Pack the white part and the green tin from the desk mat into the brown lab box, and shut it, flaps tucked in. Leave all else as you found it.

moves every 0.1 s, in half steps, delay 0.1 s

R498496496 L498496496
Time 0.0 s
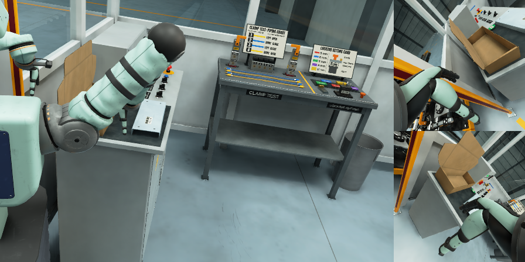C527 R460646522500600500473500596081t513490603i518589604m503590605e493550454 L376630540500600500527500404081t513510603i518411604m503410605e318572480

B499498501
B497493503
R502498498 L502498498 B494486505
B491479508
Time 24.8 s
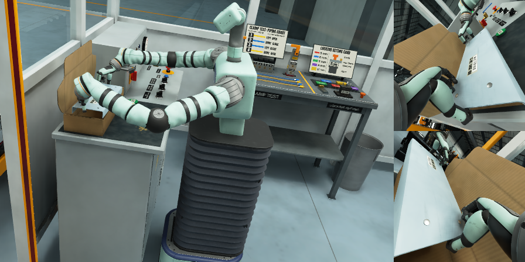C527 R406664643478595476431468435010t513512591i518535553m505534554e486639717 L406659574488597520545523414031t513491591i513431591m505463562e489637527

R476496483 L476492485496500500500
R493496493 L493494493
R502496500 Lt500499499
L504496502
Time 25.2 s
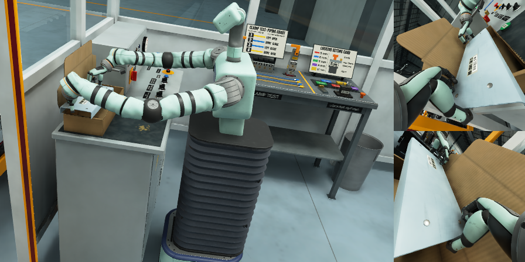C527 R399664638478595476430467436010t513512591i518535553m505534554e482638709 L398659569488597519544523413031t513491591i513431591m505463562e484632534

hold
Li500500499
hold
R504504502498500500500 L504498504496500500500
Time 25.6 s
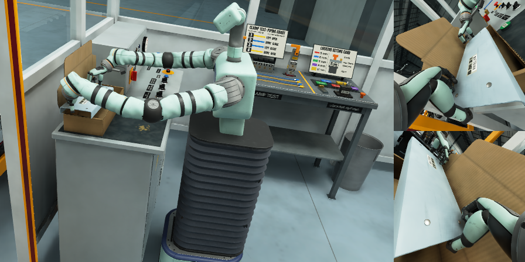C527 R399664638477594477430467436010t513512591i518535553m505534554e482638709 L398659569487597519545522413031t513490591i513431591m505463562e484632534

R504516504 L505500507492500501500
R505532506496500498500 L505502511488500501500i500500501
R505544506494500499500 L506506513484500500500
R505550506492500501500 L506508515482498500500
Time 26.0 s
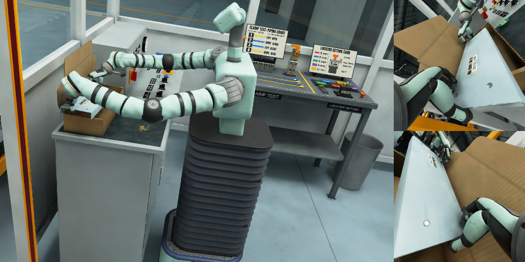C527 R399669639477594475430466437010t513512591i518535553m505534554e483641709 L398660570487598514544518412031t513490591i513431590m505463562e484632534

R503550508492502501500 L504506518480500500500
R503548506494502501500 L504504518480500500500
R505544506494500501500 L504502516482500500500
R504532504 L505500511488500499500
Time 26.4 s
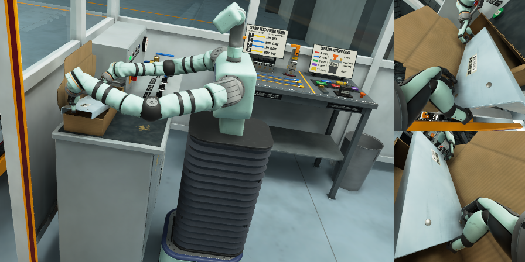C527 R398681640477592469430462439010t512512591i518535553m505534554e486649708 L398663573487599500545506411031t513490591i513430591m505463562e483632536

R504516502498500500500 L505498507492500501500t501501500
R504506502
R504502502
hold
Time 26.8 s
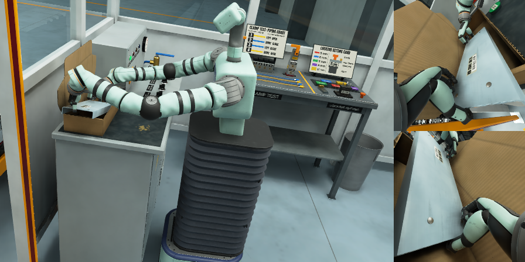C527 R399687640477591467431461440010t513513591i518535553m505534554e487652707 L398663574486599494544501410031t513491591i513430591m505463562e482631537

Li500501501
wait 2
L504496502t499500499
hold
R504494502 L504494504
hold
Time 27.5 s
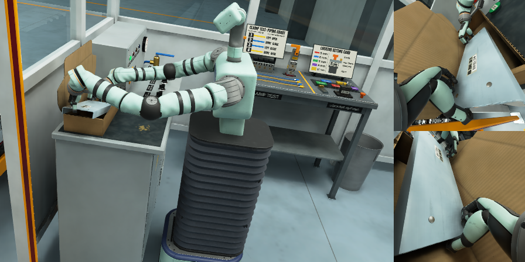C527 R399687640477592467431461440010t513513591i518535553m505534554e487652707 L398663575486599494544501410031t513491591i513431592m505463562e482631537

hold
hold
R507496505502500500500 L504496502t500499500i499500500
R507496511504500500500
R510496519508500499500
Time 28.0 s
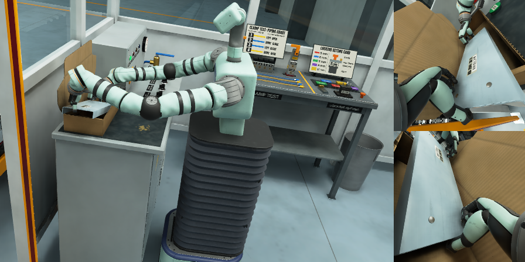C527 R399687641477592468431461439010t513513591i518535553m505534554e487652707 L399663575486599494544501410031t513491591i513431592m505463562e482631536

R513494523512500501500 Li500500499
R512480521512500501500 Lt500500499
R512460515512500499500 L504496504
R511442509510500499500 L505496507
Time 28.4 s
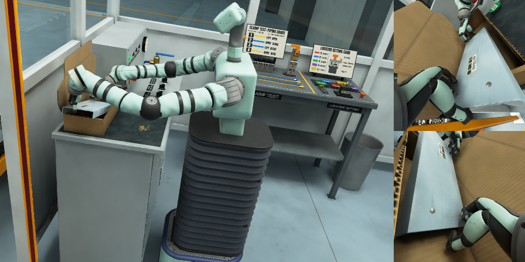C527 R401685645477594475431466437009t513513591i518535553m505534554e488650712 L399663575486599494544501410031t513490591i513431591m505463562e482631536

R512432501508500499500 L504496514
R516430496508500499500 L505498528502500500500i500500501
R518434496 L505500542
R519440494502500500500 L504502554502500500500
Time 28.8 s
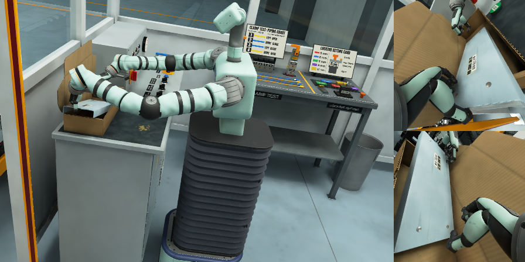C527 R403672646477596482430471435009t513513591i518535553m505534554e486642715 L399664578486599495544501410031t513490591i513431591m505463562e482632538

R522442496502500500500 L505504560504500500500
R528450503504496498500 L506508556504500502500
R536460512504492498500 L505512546506498501500
R549474523506488495500 L506520532510500499500
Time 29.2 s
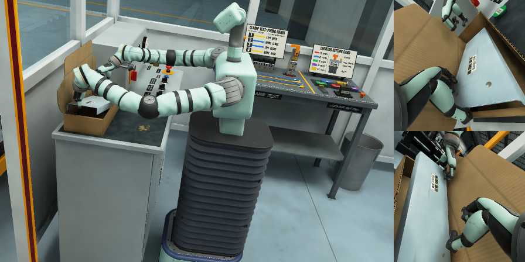C527 R408660645478596484431473433009t513513591i518535553m505534554e485636718 L399666590486599498544504410031t513490591i513431591m505463562e480634542

R560488535509486491500 L504524518512500499500t500501500
R565496543511482489500 L503530508512500501500
R568500547511480487500 L504534502514500500500
R568502547511480487500 L504534498514500500500
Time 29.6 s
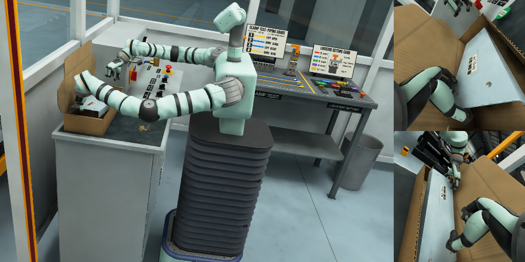C527 R420657652484598488437481425009t513513591i518535553m505534554e490632728 L399672595487599506544512411031t513491591i513431592m505463562e481639544

R567504545511480489500 L503534494514500500500
R563504543511482489500 L503532492514500500500
R559502542509484489500 L503528492512498501500
R552502534507484489500 L504522496508500499500
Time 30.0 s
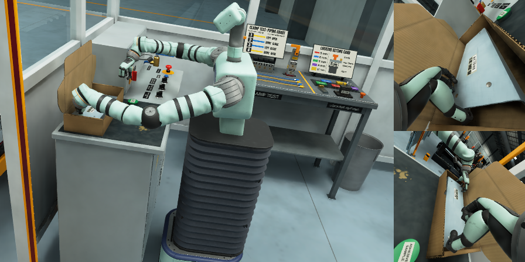C527 R434658663493600495447492416009t513513591i518535553m505534554e498629738 L399681594487597518544522413032t513491591i513431592m505463562e483645545

R543502527507486491500 L504516498506500499500t500499500
R531500521505492493500 L504508498
R519500512504496496500 L504502498502500500500t500499499
R511498505
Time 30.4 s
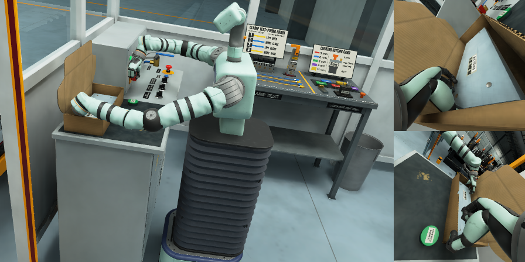C527 R444659669499600499455499411009t513513591i518535553m505534554e503626743 L399685594487596523545527415031t513491591i513430592m505463562e484648546

Li500500499
R502496500500498500500
hold
hold
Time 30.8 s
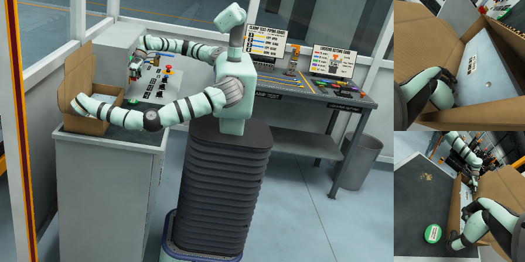C527 R445659670500600500456500410009t513513591i518535553m505534554e503626744 L399686594487596524545527415031t513490591i513430591m505463562e484648546

Li500500501
hold
R502498498 Lt500501500
hold
R502498498
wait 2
R504500500t501506500i501500512m501502509 Lt500502502i500497503
R504506500t500500499i499518533 Lt501509508i500490510
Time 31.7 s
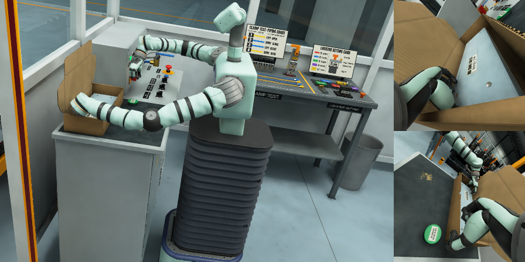C527 R444659670500600500456500410009t513513591i518535553m505534554e503626743 L399686594487596524545527415031t513491591i513431592m505463562e484648546

R502514500t499494501i497532536 Lt500515512i500481511
R502520500t499487508i496534532 Lt498518508i502486508
R502522500t499486512i495533521 Lt499513503i502496503
R502522500t500483511i497526512 Lt501505501i501500501
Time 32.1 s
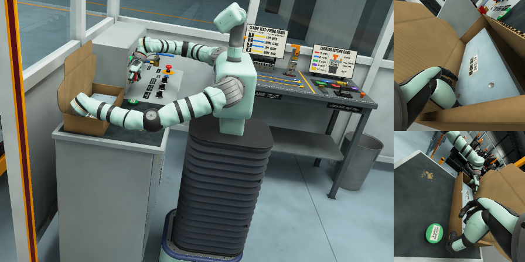C527 R445663670500600500456500410027t513509593i516561593m506536563e503628744 L399685593487596524545527415055t513505602i513412603m505463562e484648546

R502522500t503486505i499518503 Lt501500501i499499501
R504522498t500491501 Lt500500501
R502522498
R502522500
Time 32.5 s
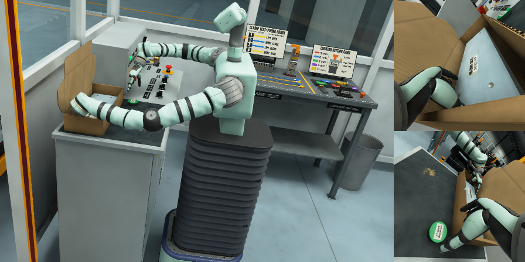C527 R445669670500600500456500410057t514491604i513586605m506536563e504631743 L399685593487596524545527415061t513511603i513411604m505463562e484648546

R502522500t500499500
R502522500 L502496502t501498501i500501500
R504520500 L502488502t501497501
R504516500 L502476502
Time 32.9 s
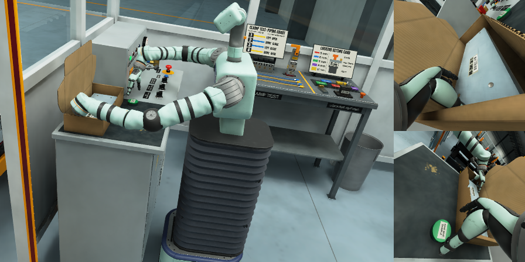C527 R444674670500600500456500410059t513489603i513585605m506536563e505635743 L399685593487596524545527415062t512512603i513411604m505463562e484648546

R502508500 L502452502i500499500
L504430502
L504424502500498500500
L504426500500494500500t500501500
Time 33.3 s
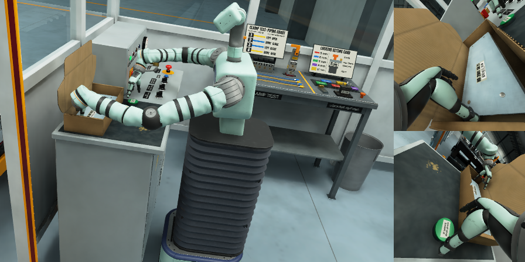C527 R444677670500600500456500410059t513489603i513585605m506536563e505636743 L399676594487596524545527415060t513510603i513411604m505463562e483645544

L504432496500490500500
L505442489498484498500
L506452485496478496500
L506460479496472496500e507472469
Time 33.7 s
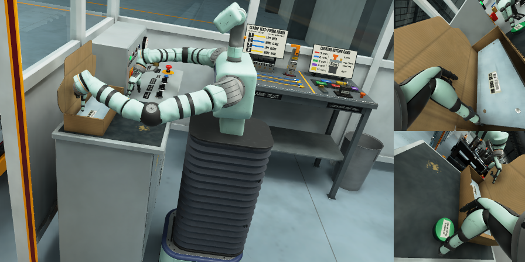C527 R445677670500600500456500410059t513489603i513585605m506536563e505636743 L399660593486597521554525419061t513511603i513411604m505463562e483637537

L505466477494468497500
L505468477494466497500
L505468477494464497500
L505470475491464495500
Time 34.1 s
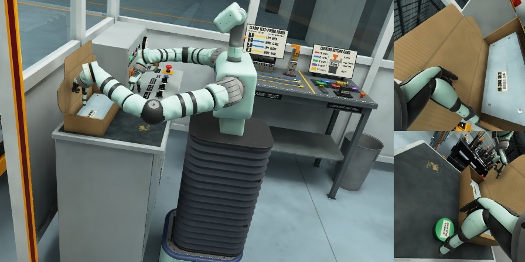C527 R445677670500600500456500410059t513489603i513585605m506536563e505636743 L400654588484598513571521432061t513511603i513411604m505463562e485633532

L505468475493466495500
L505468477494466497500
L505468477492464497500
L505470475492464497500
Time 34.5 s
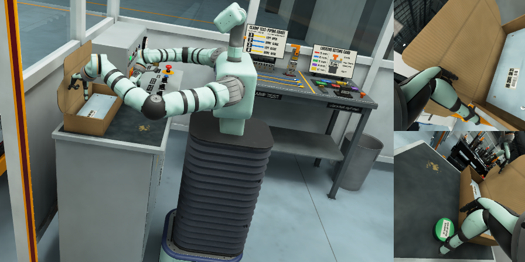C527 R445677670500600500456500410059t513489603i513585605m506536563e505636743 L401648582485599504587515453061t513511603i513411604m505463562e486626528

L505470475494466497500
L503468477494466497500i499499500
L503468477493464495500
L505468475491464495500
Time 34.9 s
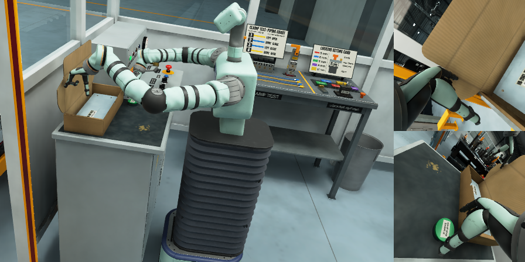C527 R445677670500600500456500410059t513489603i513585605m506536563e505636743 L401641576489599494598510481060t513511603i513412604m505463562e485618529

L505468475492464497500
L505470477492466497500
L505470477494466497500
L504472479494468497500
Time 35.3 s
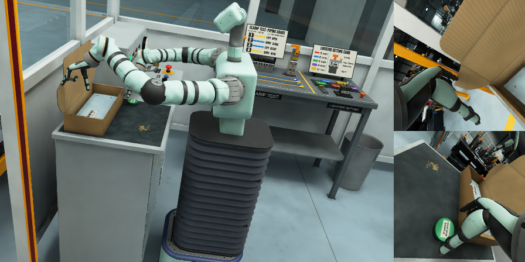C527 R445677670500600500456500410059t513489603i513585605m506536563e505636743 L402636571494599487600507504060t513511603i513412604m505463562e483613531

L504478485494478497500
L503484490496486498500
hold
hold
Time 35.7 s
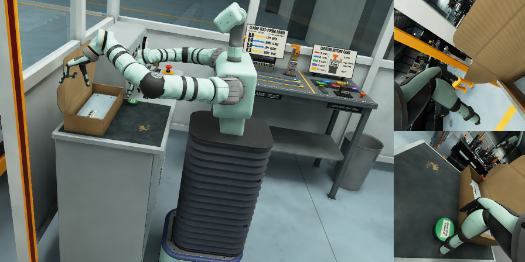C527 R444677670500600500456500410059t513489603i513585605m506536563e505636743 L402631567499598482597505522060t513511603i513412604m505463562e482609535

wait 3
L504498498
hold
L502498498
hold
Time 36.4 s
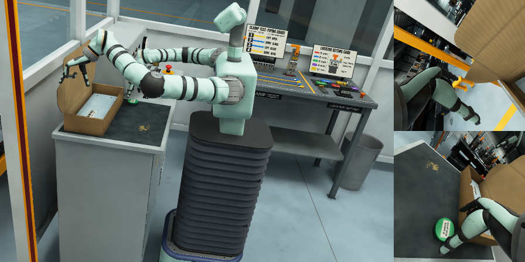C527 R445677670500600500456500410059t513489603i513585605m506536563e505636743 L402631567499598482597505523060t513511603i513412604m505463562e482609535

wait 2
Li501499500m500500504
Li503498500m499499517
Li504498500m498482535
Li504499500m498454537
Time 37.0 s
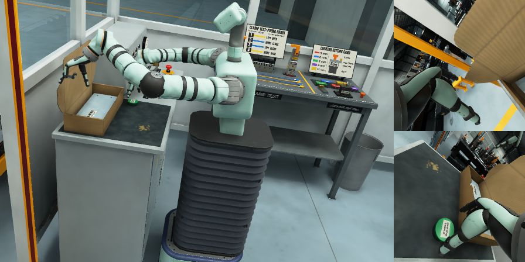C527 R445677670500600500456500410059t513489603i513585605m506536563e505636743 L402631567499598482597505523060t513511603i514412604m505464574e482609535

Lm499454525
Lm500468508
Lm500483500
hold
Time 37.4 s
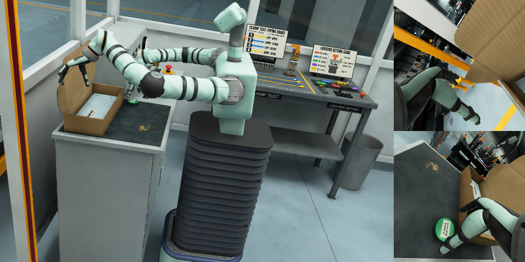C527 R445677670500600500456500410059t513489603i513585605m506536563e505636743 L402631567499598482597505523081t513511603i517411604m503419606e482609535

hold
Rm499500503
Ri502504499m499505519
Ri504504499m498524536
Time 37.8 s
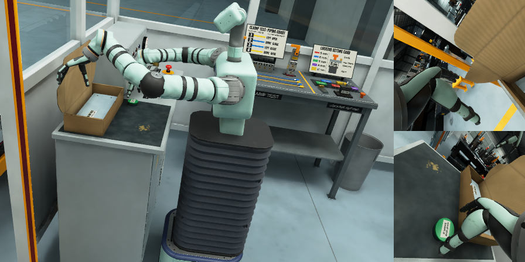C527 R445677670500600500456500410059t513489603i513585605m505536563e505636743 L402631567499598482597505523081t513511603i518411604m503411605e482609535

Ri504503499m498544537
Rm498543523
Rm501532507
Rm501516500
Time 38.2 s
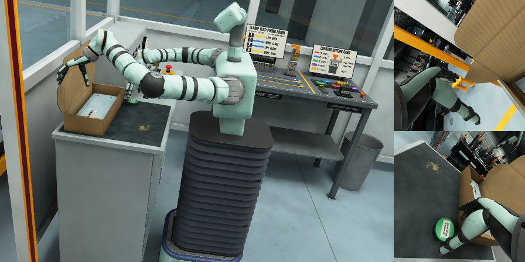C527 R445677670500600500456500410078t513489603i517586605m503573605e505636743 L402631567499598482597505523081t513511603i518411604m503410605e482609535

Rm501508499
hold
hold
hold
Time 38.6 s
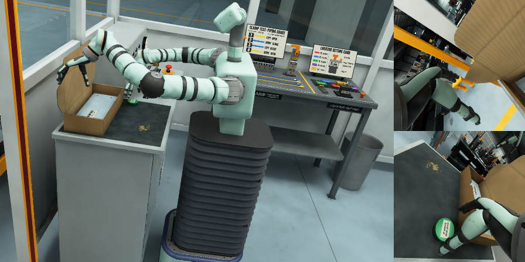C527 R445677670500600500456500410081t513489603i517585605m504589605e505636743 L402631567499598482597505523081t513511603i518411604m503410605e482609535

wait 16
R502510500t500505501i500501500m500498500
R502526500t500511501i500496500m500493500
R502536500t499516501i500490500m500487500
R502540500t499513500i501490499m500487500
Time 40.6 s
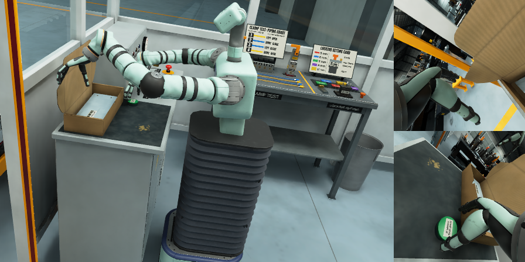C527 R444681670500600500456500410074t513497604i517582606m504585605e505638743 L402631567499598482597505523081t513511603i518411604m503410605e482609535

R504534500t500512500i501491499m500487500
R504522500t500506500m500493500
R502508500t500504500i500494500m500495500
Rt500503500i500498500m500499500
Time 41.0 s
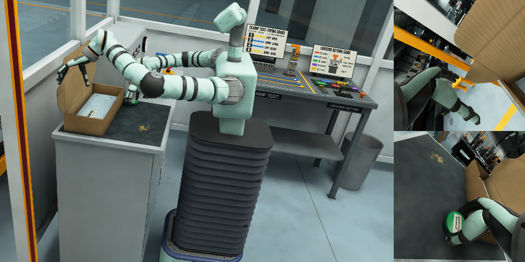C527 R445688670500600500456500410051t513509605i518572605m504572605e506642742 L402631567499598482597505523081t513511603i518411604m503410605e482609535

Rt500509499i499495500m500498500
Rt501515499i499493500m500497500
Rt501516498i499491500m500496500
Rm500495499
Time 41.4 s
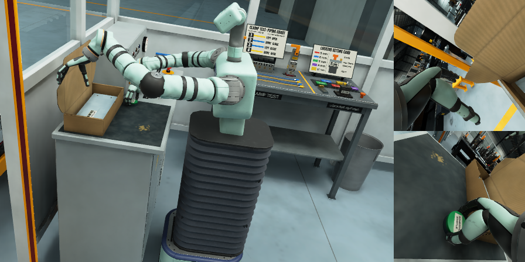C527 R445688670500600500456500410048t513511604i518571605m503572605e506642742 L402631567499598482597505523081t513511603i518411604m503410605e482609535

Ri500490499m500494499
hold
R502494498 Lt500498501i500502501m500503500
R502482498 Lt500492501i500508501m500508500
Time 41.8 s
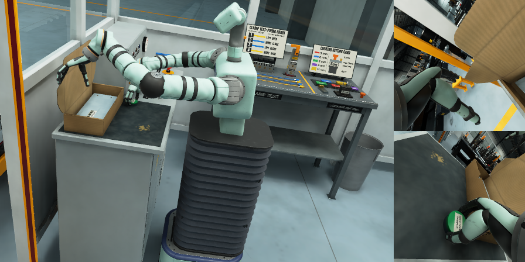C527 R445688670500600500456500410046t513512604i518570605m503571605e506642742 L402631567499598482597505523081t513511603i518411604m503410605e482609535

R502464500 Lt500489501i500511501m500512500
R502438500 Lt500488501i500512500m500512500
R502414498t500512499i499492500m500496500 Li500509500m500510500
R497410494500502500500 Lt500494499i500504500m500505500
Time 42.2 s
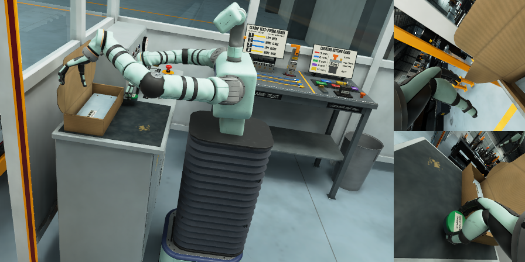C527 R444678670500600500456500410046t513511604i518570605m503571605e505638743 L402631567499598482597505523062t513498606i517424605m503423605e482609535

R489420489500504500500 Lt500497498i500503500m500503500
R469442473500508500500m501496499 Lt500499500i500506500m500504500
R449466455500514498500 Lt500501500i500501500m500501500
R435484443500518500500 Lt500495500i500502500m500501500
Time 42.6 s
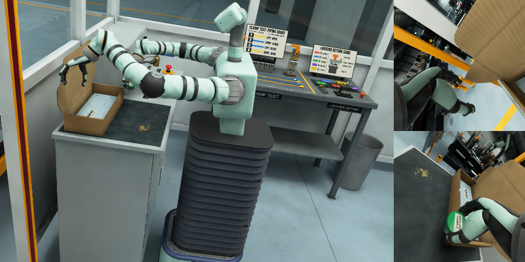C527 R439663666500600500452500413047t512511605i518570605m503571605e500629740 L402631567499598482597505523053t513495605i517430605m503429605e482609535

R426494436500522502500 Lt500498500i500498500m500499500
R422498432500522502500
R424498434500522502500
R429502438500522502500 L502496500
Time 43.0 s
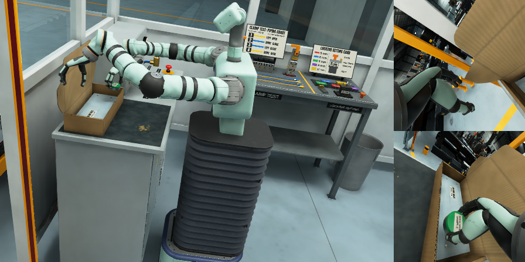C527 R422663652501600500439501421047t512511605i518570605m504571605e487628725 L402631567499598482597505523052t513493605i517429606m503428605e482609535

R437510445500520504500 L496496500
R453526459500514504500 L484498502
R471540475498510504500 L474498503
R487552489 L466498504
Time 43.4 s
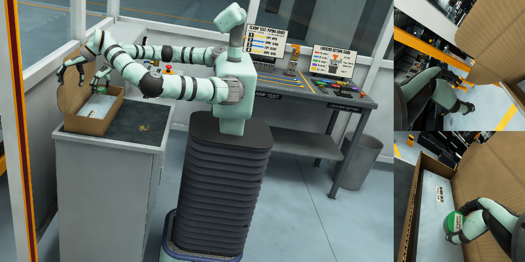C527 R409667641501600500429501429047t512511605i518570605m504571605e480629708 L399632567499598482597505523052t513493605i517428605m503428605e481609536

R498556498500502502500 L464500506
R502546502 L474498505
R504530502 L488496501
R504516500
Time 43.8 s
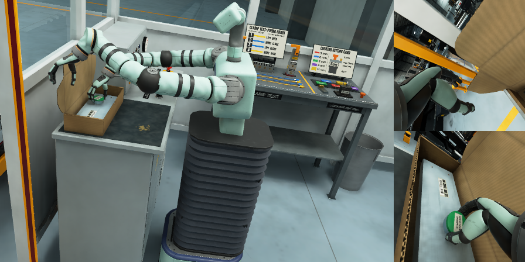C527 R408678640501600500428500431047t512511605i518570605m504571605e480635704 L392632567499598482597505523052t513493605i517428605m503428605e478609544

R504506500
L504498500
R502498502
hold
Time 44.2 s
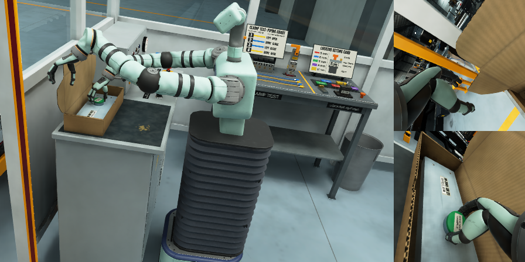C527 R408680640500600500428500431047t512511605i518570605m504571605e480636704 L392632567499598482597505523052t513493605i517428605m503428605e478609544

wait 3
L504496502
hold
L504496502
hold
hold
